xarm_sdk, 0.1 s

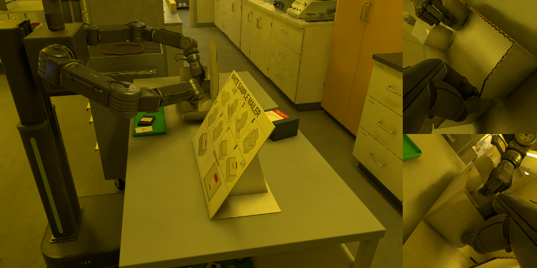R 562 -79 33, 18 30 -94, 6 95 32, 0, tips 12 38 103, 20 46 105, 6 47 104, -8 36 47, -18 35 43. L 613 142 44, 25 9 -96, 0 100 9, 0, tips 12 -34 104, 20 -43 106, 5 -43 104, -8 -36 47, -18 -35 42. Base. Camera 404 -1365 621, 12 86 -49, 99 -15 -2
right.set_servo_cartesian([562.3, -79.1, 32.6, 161.1, 8.7, 173.1])
right.set_gripper_position(0)
right.move_thumb(11.6, 37.6, 103.0)
right.move_index(19.9, 45.6, 105.4)
right.move_middle(6.1, 47.2, 104.3)
right.move_ring(-8.3, 35.8, 47.4)
right.move_little(-18.2, 35.2, 43.0)
left.set_servo_cartesian([612.6, 142.0, 44.4, 174.4, 14.4, 178.4])
left.set_gripper_position(0)
left.move_thumb(12.2, -33.8, 103.8)
left.move_index(20.3, -42.9, 105.7)
left.move_middle(5.0, -43.0, 104.0)
left.move_ring(-8.3, -35.6, 47.2)
left.move_little(-18.5, -35.1, 42.4)
base.move(0.0, 0.0, 0.0)

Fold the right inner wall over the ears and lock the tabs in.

right.set_servo_cartesian([562.4, -86.0, 29.3, 160.0, 4.0, 173.2])
right.move_thumb(18.5, 71.0, 80.8)
right.move_index(13.9, 21.2, 91.1)
right.move_middle(3.4, 27.3, 90.3)
right.move_ring(-8.5, 35.0, 47.0)
right.move_little(-18.0, 35.1, 43.2)
left.set_servo_cartesian([613.7, 142.2, 40.6, 174.2, 14.1, 178.3])
left.set_gripper_position(2)
left.move_thumb(18.2, -72.6, 75.9)
left.move_index(12.8, -20.0, 92.6)
left.move_middle(4.0, -30.0, 98.0)
left.move_ring(-8.4, -35.0, 47.8)
left.move_little(-18.2, -35.1, 42.4)
base.move(0.1, 0.0, 0.0)
